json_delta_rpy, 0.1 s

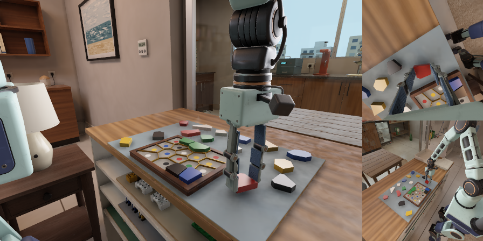R 422 -156 49, 1 0 -100, -97 25 -1, 49. Base. Camera 105 -328 271, 62 73 -29, 76 -66 -2

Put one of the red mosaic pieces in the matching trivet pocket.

{"arm": {"position": {"x": 0.6, "y": 3.5, "z": 6.8}, "rotation": {"roll": -0.1, "pitch": 0.2, "yaw": -1.8}, "grip": 0.29}}
